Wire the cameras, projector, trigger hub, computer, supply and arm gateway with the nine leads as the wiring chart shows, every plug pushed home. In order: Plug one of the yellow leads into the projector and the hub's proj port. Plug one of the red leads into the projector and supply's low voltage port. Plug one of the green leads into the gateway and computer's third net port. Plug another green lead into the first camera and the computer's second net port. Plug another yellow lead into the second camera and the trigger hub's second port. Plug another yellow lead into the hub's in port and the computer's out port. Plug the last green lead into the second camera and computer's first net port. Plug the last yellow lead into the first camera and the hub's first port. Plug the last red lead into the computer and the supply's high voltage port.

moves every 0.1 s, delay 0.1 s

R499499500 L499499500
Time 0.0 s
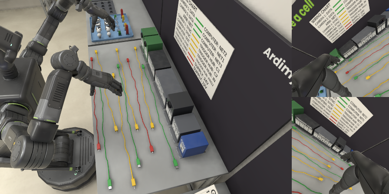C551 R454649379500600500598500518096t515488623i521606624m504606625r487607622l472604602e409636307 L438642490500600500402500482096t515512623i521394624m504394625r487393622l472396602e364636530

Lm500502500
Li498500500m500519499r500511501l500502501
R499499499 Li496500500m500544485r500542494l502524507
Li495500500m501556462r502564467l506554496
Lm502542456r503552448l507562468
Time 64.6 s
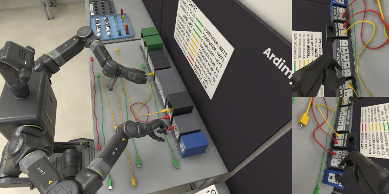C551 R518698350566569471543497590010t515529624i516565625m506543574r490540566l478540559e439650275 L492695443536569562412503548010t515471624i515435625m506457574r490459566l478461560e412654490

R505500478500522500500 L495506560500484500500
R507500478501522500500 L495506560500484500500
R507504479501521499500 L494508559500484499500
R509504479500522499500e508498511 L495509559500483499500
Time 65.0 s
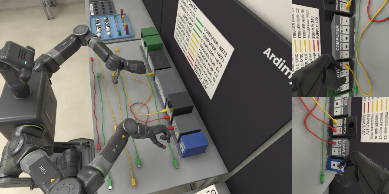C551 R520698340555570454567496574010t515529624i516565625m506543574r490540566l478540559e440650276 L490698466522570568404503528010t515471624i515435625m506457574r490459566l478461560e404656498

R509507481500522500500e511498515 L497509556500483499500e488506510
R511507481500522500500e512499518 L498511553500483500500e492504506
R510510484501522499500e514502520 L499511546500483499500
R511512486500522499500 L500513539500483499500
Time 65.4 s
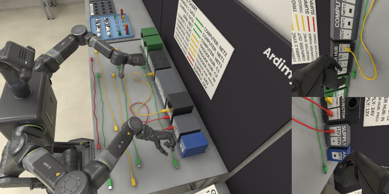C551 R524701333540570441585496553010t515529624i516565625m506543574r490540566l478540559e444650281 L489702487508570571400504506010t515471624i515435625m506457574r490459566l478461560e399659502

R510515491500519499500 L503515530500486499500
R511518494500514500500 L505517522500489500500
R507514497500508500500 L504514513500494500500
R503506498500504500500 L501506505
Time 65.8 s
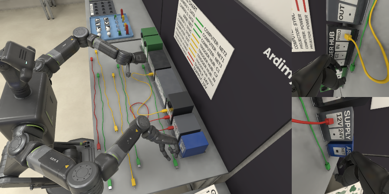C551 R528707329526570434595495532010t515529624i516565625m506543574r490540566l478540559e449652289 L490708498495571571401505489010t515471624i515435625m506457574r490459566l478461560e400662502

L499500500
hold
R499499500
hold
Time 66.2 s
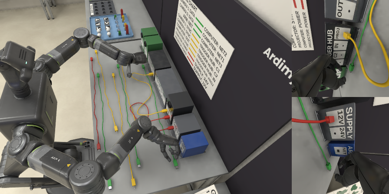C551 R528708329524570433595495530010t515529624i516565625m506543574r490540566l478540559e450653290 L490709499495571571401505488010t515471624i515435625m506457574r490459566l478461560e400663502

hold
R500499500 L500499499
R500499499 L500498498
hold
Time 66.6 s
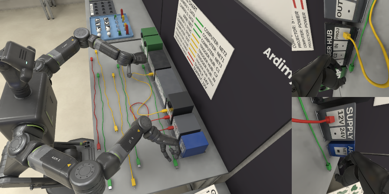C551 R528708329525570433595495530010t515529624i516565625m506543574r490540566l478540559e450653290 L490709499495570571401505488010t515471624i515435625m506457574r490459566l478461560e400663502

L499499499500499500500
L499499500
hold
R500501500 L501500500
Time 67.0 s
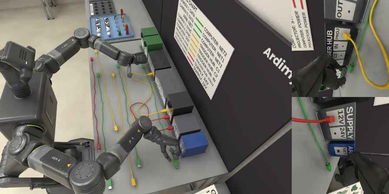C551 R528709328525570433595495530010t515529624i516565625m506543574r490540566l478540559e450653290 L490709499494570571401505487010t515471624i515435625m506457574r490459566l478461560e401664501

R504508499 L506507501500498500500
R508516499501499500500 L511514501500496500500
R509522498 L511520501500495500500
R507523499 L508522501500496499500
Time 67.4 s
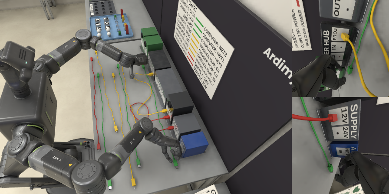C551 R530713328525571434595495530010t515529624i516565625m506543574r490540566l478540559e451655291 L493713499492571570401505484010t515471624i515435625m506457574r490459566l478461560e403665500

R503519499e504506506 L503519501
R500513500e503504505 L500514500
R498506500 L499506500500500500500
hold
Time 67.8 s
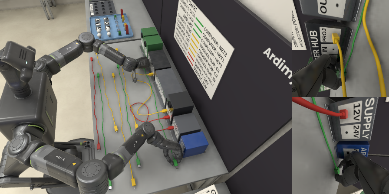C551 R532720328525571434595495530010t515529624i516565625m506543574r490540566l478540559e452657292 L494720499490571570402506481010t515471624i515435625m506457574r490459566l478461560e406669498

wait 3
Rt500499500
hold
R499498499
hold
hold
Lt502500500
hold
Rt500504500i499498500 Lt501497500i500504500
Rt500505500i500497500 Lt500495500i500505500
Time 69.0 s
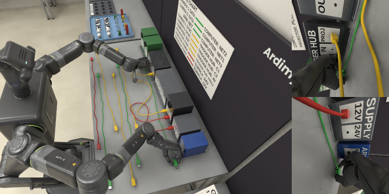C551 R532720328525571434595495531011t515529624i516565625m506543574r490540566l478540559e452658292 L494720499490571570402505481010t515471624i515435625m506457574r490459566l478461560e407669497

R499499500i500497500 Li500505500
Rt500504500i500496500 Lt500496500i500505500
Rt500504500i500496500 Lt501498499i500503499
Rt500501500i500499500 Lt502492498i502509497m500500498r500500498l501499499
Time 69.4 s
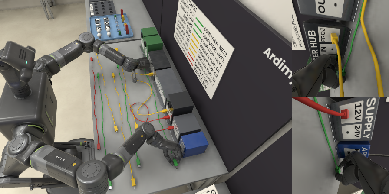C551 R532720328525571434595495531005t515533624i515562625m506543574r490540566l478540559e452658292 L494720499490571570402505481005t514468625i515439626m506457574r490459566l478461560e407669497

Rt501507498i501493498m500500498r500500499l501500499 Lt502486495i502514494m500500497r500500497l501500497
Rt501513495i502487495m500500497r500500497l501500497 Lt502488496i502511496l501499497
Rt502517494i503484494m500500497 Lm500500497r500500497
Rt502516494m500500497r500500497 Lt501492498i501506498m500500497r500500497l501500498
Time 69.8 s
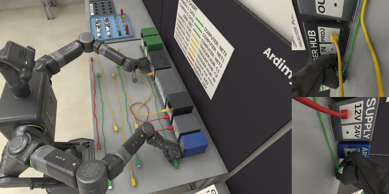C551 R532720328525571434595495531003t515534624i515561625m506543573r490540565l479540558e452658292 L494720499490571570402505481004t515467624i516441625m506456572r490459564l479461557e407669497

Rt502517494m500500497r500500497l500500498 Lm500500497l500500498
Ri502485494m500500497l500500498 Lm500500497r500500497l500500498
Rm500500497r500500497l500500498 Lm500500497l500500498
Rm500500497r500500497l500501498
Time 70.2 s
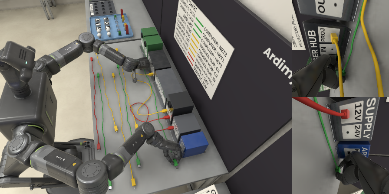C551 R532720328525571434595495531002t515535624i516560625m506544569r490540561l479540555e452658292 L494720499490571570402505481004t514467624i516441625m506456568r490459561l479460555e407669497

R496493500 L496493498m500500497r500499498l500499498
R492486500i503485495m500500497r500501498l500501498 L492486495
R487477500500496500500 L489477489500504500500e491486506
R484474499500491500500 L486473482500510500500m500499499r500499498l500499499
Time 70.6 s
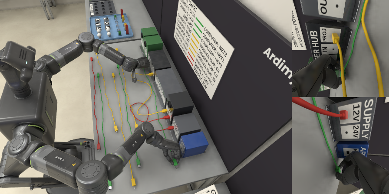C551 R531718328525571434595495531002t515535624i516560625m507544566r490540558l478541553e452657291 L493718499490571570402505481004t514467624i516441625m506456565r490459558l479460552e406668498

R483473499500485500500i502484494m500501498r500501499l500501498 L487472475500516500500
R483475499499482501500 L488476471500519501500t502492498
R484478501499479501500 L491479467500521501500t502490497i501509497m500500499r500499499
R486481502499479501500r499501499e479494474 L494480464500521501500
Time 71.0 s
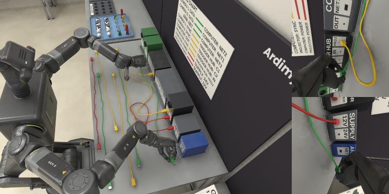C551 R525709328536570439589495546003t515535624i516561625m507545563r490541557l478542551e446653282 L489709491502571571400505498004t515467624i516441625m506455564r490458557l478459551e400663502

R487484502500479500500 L496482461500521501500t501492498i501507498
R488484502500479500500 L498484458501522501500
R489488502500479501500 L499488456501522501500e501492498
R491489503499479501500 L502489454500522500500e503492497
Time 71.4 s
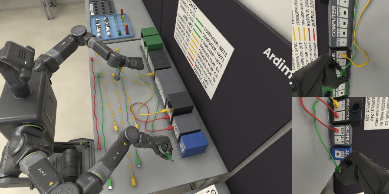C551 R521702329551570450573496569003t515535624i516561625m507545563r490542556l478542551e437652272 L488702476521570568404503526004t515467624i516440625m506455563r490457556l478459551e397660503

R494492503499480500500 L504492454500521500500e508492493
R495494504499479500500 L506495453500522501500
R497496505500479500500 L508496453500522501500
R498499505500479501500 L510498455500522501500
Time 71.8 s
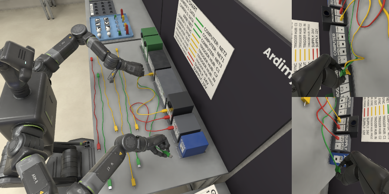C551 R519699331562570464551498586003t515535624i516561625m507545563r490542556l478542551e431653266 L491699458539570560415502553004t515467624i516440625m506455563r490457556l478459551e400657501

R500501505500479501500e495507494 L511501457500521500500t502490497i502509497
R502503505499479501500 L512504459500522500500t502488497i502511497
R504506505499479500500 L514506462500522500500t502487496i502512496
R506507505499479500500 L515507465500522501500t502485495i501514495
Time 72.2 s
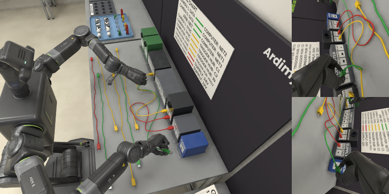C551 R519700334569571482526499596003t515535624i516561625m507545563r490542556l478542551e428655263 L496700441554570547433501574004t515467624i516441625m506455563r490457556l478459551e405658497

R508509505500479500500 L516508469500521501500t503483494i502516494e514501488
R510509505500479500500 L516511473500522501500l500500499e513500488
R512512505499479500500 L517513479500522500500e512499488
R513512506499479500500 L518513483499522500500
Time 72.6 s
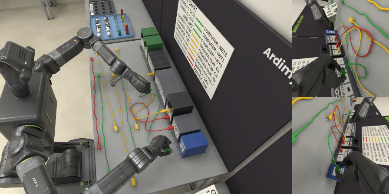C551 R523704336571571500500499600003t515535624i516561625m507545563r490542556l478542551e431659264 L502704428564571531456500590003t515466624i516441625m506455563r490457556l478458551e411658492

R514514506500483500500 L518514490499516500500
R514515506 L518516495500509500500
R511511505500496499500 L512512498t503485495i503515495m500500499
R505505503 L505506500t502490497i502510497
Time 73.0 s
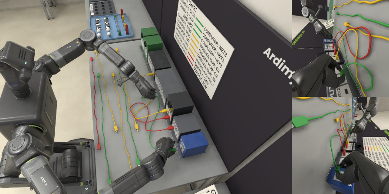C551 R529709338569571515479499598003t515535624i516561625m507545563r490542556l478542551e437666268 L510709422569571516477500597003t515466624i516441625m506455563r490457556l478459551e415659488

R500500501 Lt502493498i501507498
Lm500500501l501500501
Rt503516495r500501499
Lt501493498
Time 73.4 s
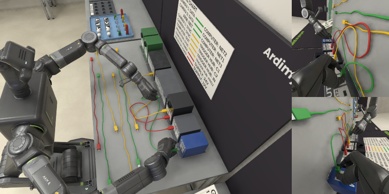C551 R530711339569570516477500597003t515535624i516561625m507545563r490542556l478542551e438667270 L511711422569571516478500598004t515467624i516440625m506455562r490457556l478459551e416660487

hold
R499498501
L498499501
hold
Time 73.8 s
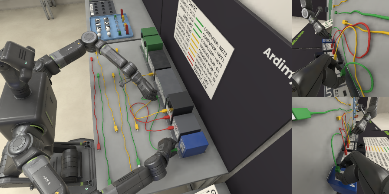C551 R530711339569571516478500597003t516535624i516561625m507545563r490543556l478542550e438667270 L512711422569571516478500597004t515467624i516440625m506455563r490457556l479459551e416661487

hold
L499499501
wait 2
R500498502500500501500 L500498501498501499500
R503497502501498502500 L503498503495502499500
